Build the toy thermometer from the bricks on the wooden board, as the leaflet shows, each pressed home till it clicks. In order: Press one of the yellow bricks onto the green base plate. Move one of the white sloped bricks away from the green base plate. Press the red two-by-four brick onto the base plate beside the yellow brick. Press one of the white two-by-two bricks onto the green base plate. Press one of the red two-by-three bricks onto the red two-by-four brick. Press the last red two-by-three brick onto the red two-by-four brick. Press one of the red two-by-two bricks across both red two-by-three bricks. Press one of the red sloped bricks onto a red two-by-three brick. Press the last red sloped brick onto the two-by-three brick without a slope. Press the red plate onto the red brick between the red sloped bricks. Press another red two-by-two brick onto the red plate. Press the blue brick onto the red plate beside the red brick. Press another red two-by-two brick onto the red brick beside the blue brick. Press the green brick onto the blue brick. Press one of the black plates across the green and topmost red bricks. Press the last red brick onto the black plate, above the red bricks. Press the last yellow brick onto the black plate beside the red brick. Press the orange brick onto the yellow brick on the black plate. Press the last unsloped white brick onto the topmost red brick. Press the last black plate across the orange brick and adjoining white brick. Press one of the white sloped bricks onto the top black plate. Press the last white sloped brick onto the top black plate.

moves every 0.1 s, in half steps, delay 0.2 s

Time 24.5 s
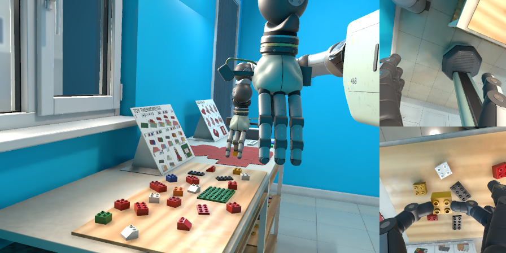C507 R551564588500600500464500407024t500477630i523578645m500519631r477578645e619476605 L535523391500600500504500600126t500576645i523426647m500426647r477426647e577437332

hold
R503498499
hold
hold
R503498497
hold
R503498497
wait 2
R499494496
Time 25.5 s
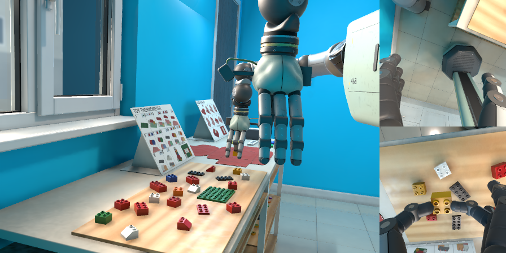C507 R551564587500600500464500407024t500477630i523578645m500519631r477578645e618476605 L535523391500600500504500600126t500576645i523426647m500426647r477426647e577437332

R499490491
R499488491
R499488491500498500500e496498501
R497490491e493498502
R497490491e493498502
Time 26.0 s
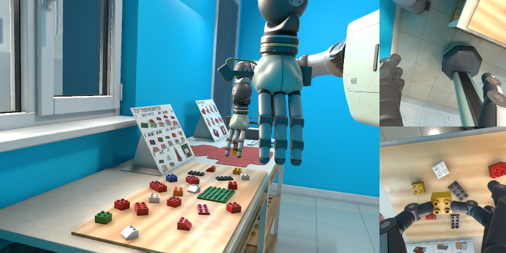C507 R550562586500600500464500407024t500477630i523578645m500519631r477578645e618476605 L535523391500600500504500600126t500576645i523426647m500426647r477426647e577437332

R499488491e492486499 Le499500502
R488486473e475482498 Le501498503
R470482437e447480495
R452480402e414476486
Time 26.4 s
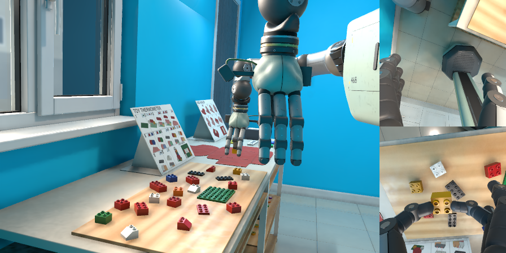C507 R549561585500600500465500406024t500477630i523578645m500519631r477578645e617475605 L535523391500600500504500600126t500576645i523426647m500426647r477426647e577437332

R440486381e389472480
R438498381e380470469
R447510394500500500500e392464462
R454518403e399466454
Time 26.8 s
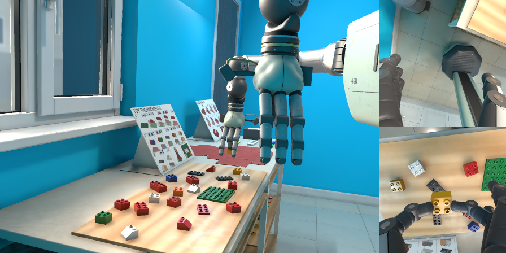C507 R543559572500600499465499406024t500477630i523578645m500519631r477578645e602472603 L535523391500600500504500600126t500576645i523426647m500426647r477426647e577437332

R454520405e400478446
R453524407e402496438
R452530404e407506436
R453538407
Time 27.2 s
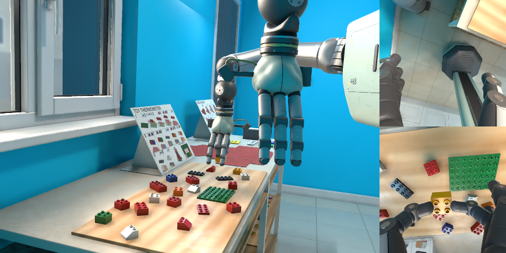C507 R530563546500600500465500406024t500477630i523578645m500519631r477578645e579465593 L535523391500600500504500600126t500576645i523426647m500426647r477426647e577437332

R457544412
R468546432m500470480
R480542458
R492530480
